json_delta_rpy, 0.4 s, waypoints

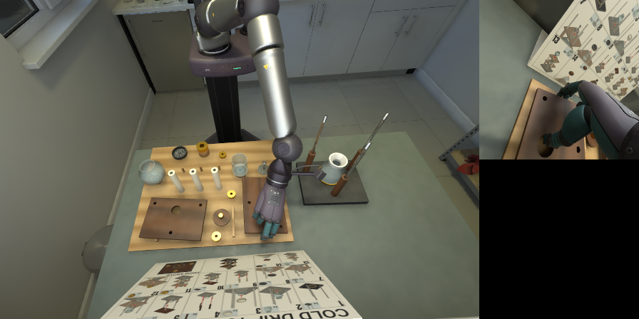R 734 152 27, 0 -18 -98, 97 -24 5, 79, tips 15 0 124, 24 92 125, 6 95 125, -10 40 66, -21 39 60. Base. Camera 955 91 662, -58 -2 -82, 4 100 -5

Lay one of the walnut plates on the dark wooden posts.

{"arm": {"position": {"x": -0.1, "y": 0.0, "z": 0.2}, "grip": 0.63, "thumb": {"thumb_x": 1.1, "thumb_y": 23.3, "thumb_z": -0.1}, "index": {"index_x": -0.8, "index_y": -11.1, "index_z": 0.8}, "middle": {"middle_x": 0.0, "middle_y": -10.8, "middle_z": 0.0}, "ring": {"ring_x": 0.0, "ring_y": 0.0, "ring_z": -3.0}, "little": {"little_x": 0.0, "little_y": 0.0, "little_z": -3.0}}}
